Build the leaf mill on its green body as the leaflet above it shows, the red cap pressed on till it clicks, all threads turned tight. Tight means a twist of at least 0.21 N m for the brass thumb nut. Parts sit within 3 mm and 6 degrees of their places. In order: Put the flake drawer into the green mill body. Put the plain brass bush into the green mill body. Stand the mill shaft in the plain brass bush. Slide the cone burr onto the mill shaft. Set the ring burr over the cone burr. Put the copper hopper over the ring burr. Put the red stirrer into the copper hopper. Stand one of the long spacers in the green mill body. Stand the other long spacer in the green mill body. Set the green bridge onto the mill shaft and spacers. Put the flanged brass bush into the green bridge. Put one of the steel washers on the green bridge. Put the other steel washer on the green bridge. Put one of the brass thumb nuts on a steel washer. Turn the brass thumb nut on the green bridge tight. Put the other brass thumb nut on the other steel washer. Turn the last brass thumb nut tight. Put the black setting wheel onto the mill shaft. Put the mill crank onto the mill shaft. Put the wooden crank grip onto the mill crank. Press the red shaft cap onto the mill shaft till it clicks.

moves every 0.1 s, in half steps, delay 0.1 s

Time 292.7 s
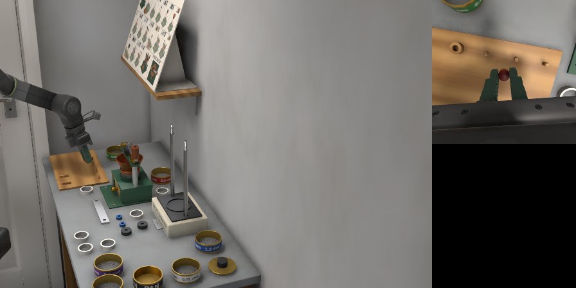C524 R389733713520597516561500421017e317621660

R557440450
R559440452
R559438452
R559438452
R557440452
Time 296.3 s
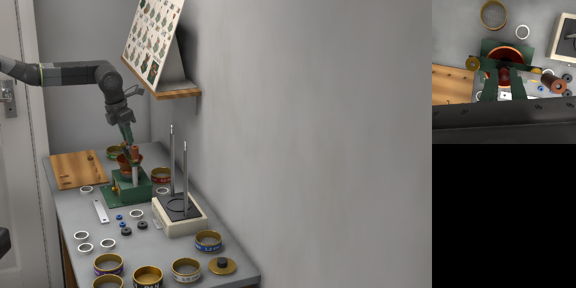C524 R432697678520597516561500421017e331622650

R498508500
R498508500
R498512500
R498516500
hold
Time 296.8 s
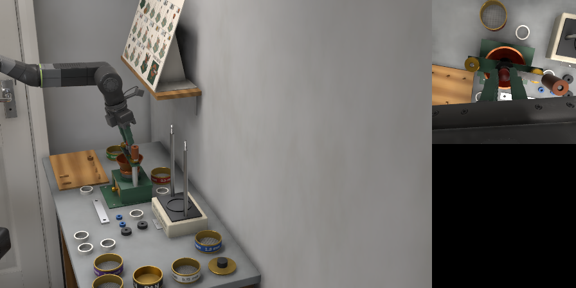C524 R433698678521596516561500421017e331622650

hold
R498512500
R498508500
R498502500
R498498500
R498494500
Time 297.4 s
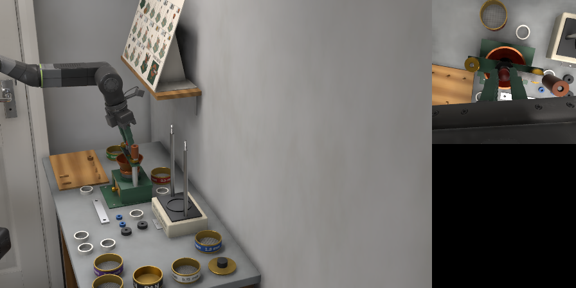C524 R433698678521597516561500421017e331623650

R496492498
R496492500
R498492500
hold
hold
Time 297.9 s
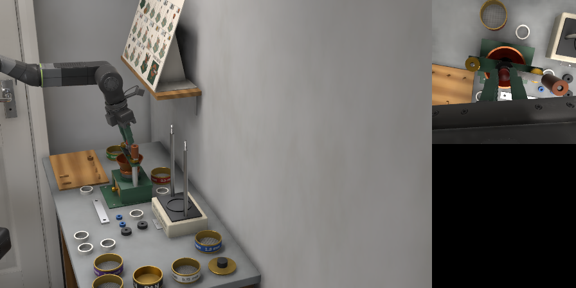C524 R433697678520597516561500421017e331623650

R498496500498498498500
R496498502496498496500
R496500502
R498502500498500500500
R498504500
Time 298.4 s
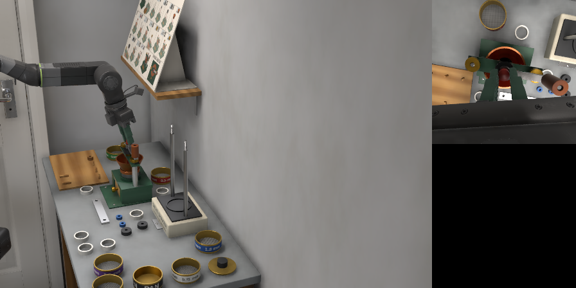C524 R432698678521597514562498421017e331623650

R498504500
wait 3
R498500500500500500540
R498500500500500500540
R498500500500500500540
R498500500500500500540
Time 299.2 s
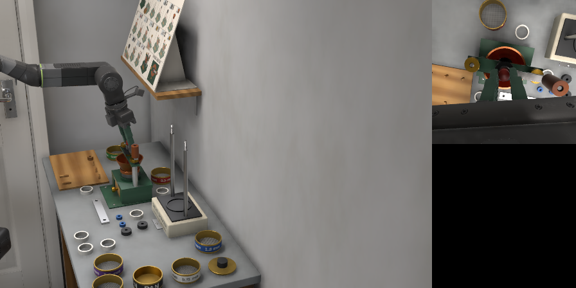C524 R432698678521597514562498421025e331623650

R498500498500500498540
R498498498500500498523
hold
R498498500
hold
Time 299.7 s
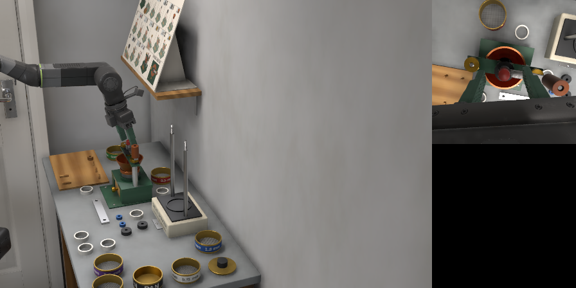C524 R432698678522597514562498421070e331622650

hold
R498492500
R498480500
R485466490498500504500
R463452474493504511500
R443442460490506515500
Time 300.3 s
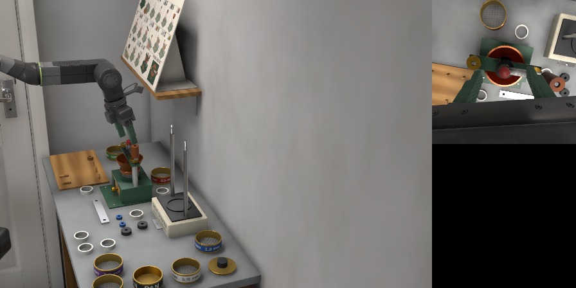C524 R430693677519597513561498421070e328621649

R431438451490508517500
R430440449490508519500
R435442453490508519500
R446454463492508515500
R463470474493506511500
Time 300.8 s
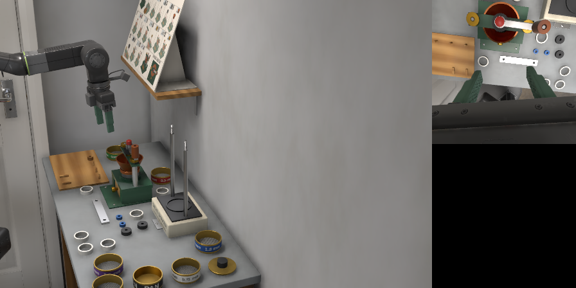C524 R413677664504600503555500417070e319618644

R480484486
R491494495498500502500
hold
hold
hold
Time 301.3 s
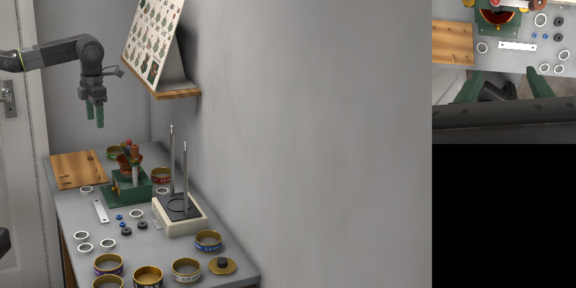C524 R409674661500600500554500416070e318618644

hold
hold
hold
hold
hold
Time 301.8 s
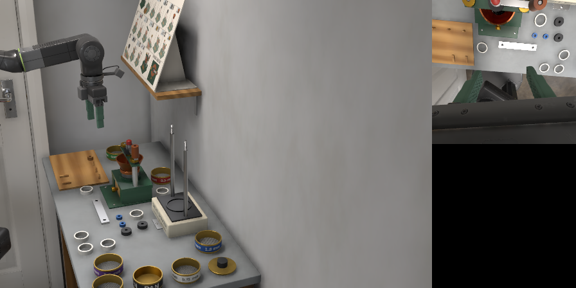C524 R409674661500600500554500416070e318618644

hold
hold
hold
hold
hold
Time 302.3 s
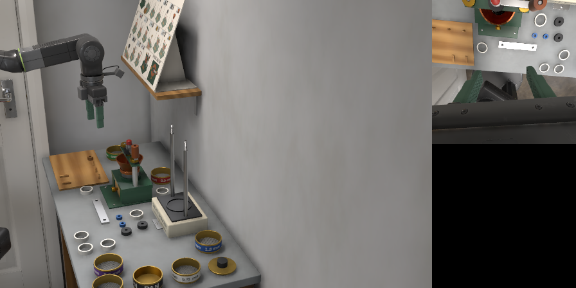C524 R409674661500600500554500416070e318618644

done
